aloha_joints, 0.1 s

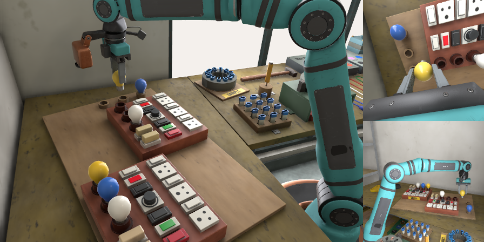R joints 33 18 79 0 83 -52, 712 -426 144, 0 0 -100, -32 95 0, 44. Base. Camera 747 477 568, -23 -80 -56, -97 26 3
[0.579, 0.309, 1.381, -0.002, 1.447, -0.908, 0.40, 0.000, 0.000, 0.000]

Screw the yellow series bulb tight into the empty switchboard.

[0.565, 0.299, 1.388, -0.002, 1.451, -1.305, 0.38, 0.000, 0.000, 0.000]
